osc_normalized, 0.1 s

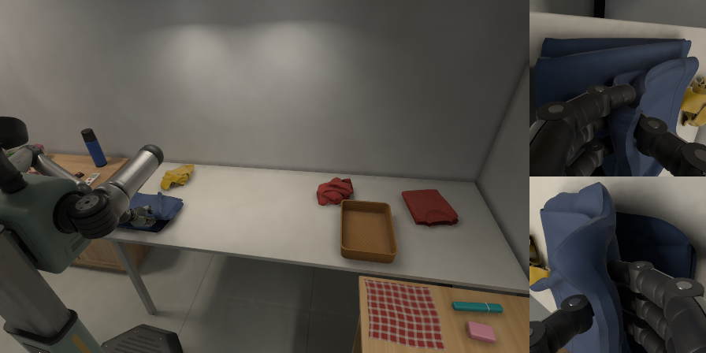R 486 -21 76, 68 4 -73, -73 -5 -68, 6, tips 0 -19 144, 23 0 144, 0 4 147, -23 1 145. L 478 173 80, 69 4 -72, 72 6 69, 5, tips 0 14 145, 23 4 144, 0 -9 147, -23 0 147. Base. Camera -430 -952 1108, 77 26 -58, 27 -96 -7

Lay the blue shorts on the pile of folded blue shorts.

[-0.012, -0.002, -0.021, -0.006, -0.011, 0.006, 1.00, 0.000, 0.000, 0.000, 0.000, 0.000, 0.000, 0.000, 0.000, 0.000, 0.000, 0.000, 0.000, -0.015, 0.001, -0.019, 0.010, -0.020, 0.003, 1.00, 0.000, 0.000, 0.000, 0.000, 0.000, 0.000, 0.000, 0.000, 0.000, 0.000, 0.000, 0.000, 0.000, 0.000, 0.000]
